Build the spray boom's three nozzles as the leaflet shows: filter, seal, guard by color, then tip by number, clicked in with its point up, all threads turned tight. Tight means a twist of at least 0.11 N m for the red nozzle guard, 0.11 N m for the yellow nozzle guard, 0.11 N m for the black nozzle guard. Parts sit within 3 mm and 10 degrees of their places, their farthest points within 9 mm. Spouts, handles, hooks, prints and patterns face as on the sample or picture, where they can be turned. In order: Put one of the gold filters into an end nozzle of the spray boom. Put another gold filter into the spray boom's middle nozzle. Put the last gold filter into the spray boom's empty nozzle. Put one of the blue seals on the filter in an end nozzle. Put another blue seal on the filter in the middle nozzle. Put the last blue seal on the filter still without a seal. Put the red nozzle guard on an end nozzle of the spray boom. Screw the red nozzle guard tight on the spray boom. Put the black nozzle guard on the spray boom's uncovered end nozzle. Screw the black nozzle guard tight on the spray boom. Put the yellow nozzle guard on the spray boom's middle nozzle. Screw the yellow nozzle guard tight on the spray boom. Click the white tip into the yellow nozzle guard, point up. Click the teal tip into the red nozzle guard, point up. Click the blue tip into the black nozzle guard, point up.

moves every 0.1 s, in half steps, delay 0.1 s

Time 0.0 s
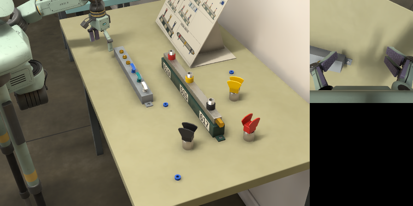C537 R433720649500600500438500579120e346681635

hold
R500494500
R500480500e500482500
R500468500e500466500
R500464500e500460500
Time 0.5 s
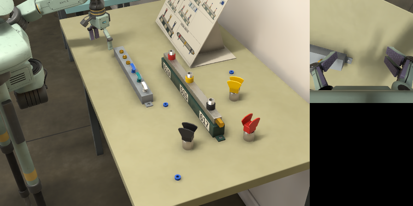C537 R433716649500600500438500579120e346677635

R500472500e500470500
R500486500e498486501
hold
hold
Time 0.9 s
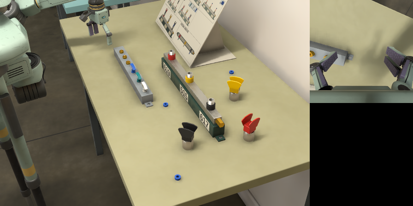C537 R433712649500600500438500579120e346673635

hold
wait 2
B502495494
B506488483
B511479471
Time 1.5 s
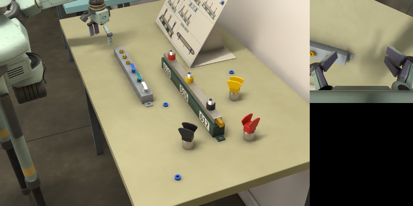C537 R437712646501600500440500580120e350673634

B515471461
B517465455
B518463452
B518463451
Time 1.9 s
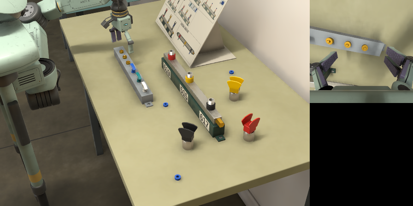C537 R462712627500600500449500586120e371673627

B517464452
B515469458
B512475467
B508483477
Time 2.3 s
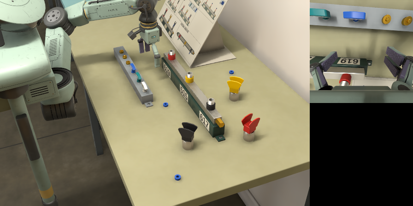C537 R490712600500600500461500592120e400673612

B504491488
hold
hold
hold
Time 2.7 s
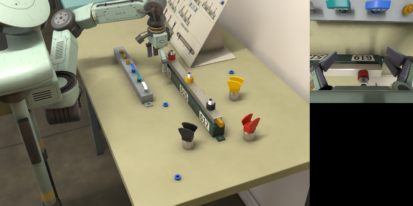C537 R495712594500600500464500593120e408673607

hold
hold
hold
R485498512500500500460
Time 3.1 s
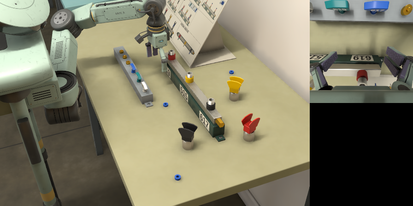C537 R495712594500600500464500593120e408673607

R470494527500500500460
R448488549500500500460
R431486564500500500460e435508494
R420484575500502500460e427510490
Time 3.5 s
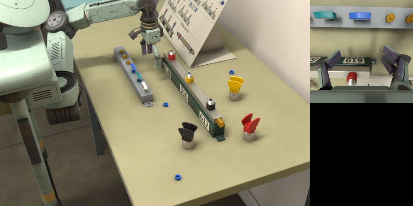C537 R485710604500600500464500593099e398675607

R413482580500502500460e429514489
R413484580501502502460e432504482
R413486580501502502460e434484470
R423488572501500502463e447488474
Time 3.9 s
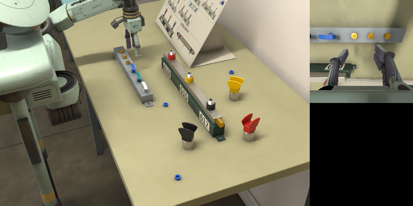C537 R466707621500600500466500594062e383676602

R436492560e464500484
R455498544e476508493
R472502526e486506497
R486502514e493502499
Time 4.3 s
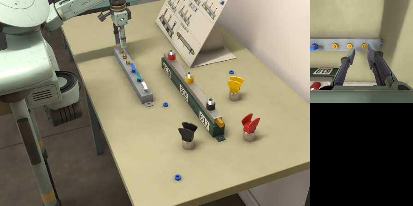C537 R456705631500600500465500594035e377676600

hold
hold
hold
R501516497
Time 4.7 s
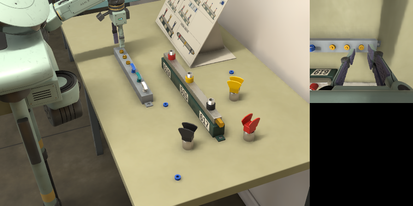C537 R455706631500600500465500594035e377676600

R501534497
R500540500
R500536500
R500528500e494512500
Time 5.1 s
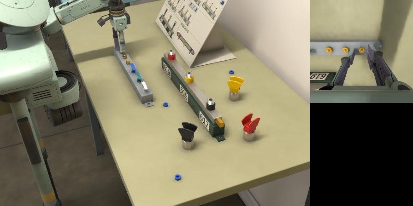C537 R455713631500600500465500594035e375681601

R500520500e496506500
R500510500e497502499
hold
hold
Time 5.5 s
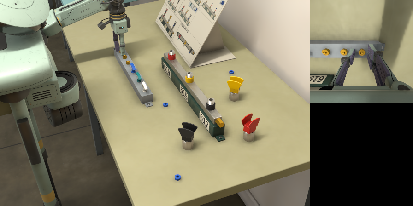C537 R455715631500600500465500594035e375681601

R500508500500500500490
R500508500500500500490
R500508500500500500490
R500508500500500500490
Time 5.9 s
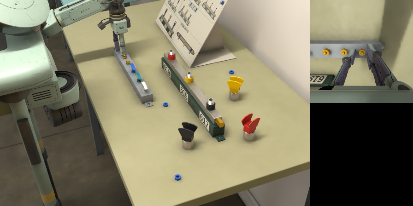C537 R455715631500600500465500594025e375681601

R499506503500500500490
R501506502500500500491
hold
hold
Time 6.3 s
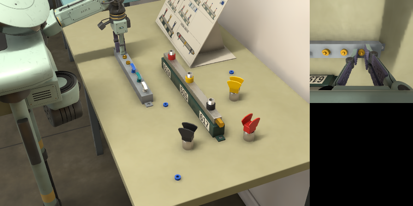C537 R455715631500600500465500594017e375681601

R500506500500500500495
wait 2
R501486502
R501464502
R500436500e515466494
R505422496e520456492
